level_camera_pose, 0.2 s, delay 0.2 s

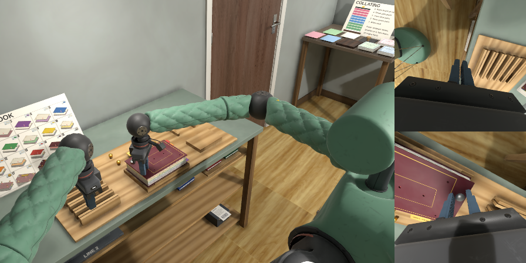R -214 838 968, 0 100 0, -14 0 -99, 28. L -328 729 684, 0 100 1, -70 -1 72, 6. Base. Camera 1733, 0 56 83, 100 1 0
R447709492500600500486500401028 L418682421500600501430499572006 B500500500

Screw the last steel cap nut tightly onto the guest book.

R446710492500600500479500402001 L418682421500600501430499572008
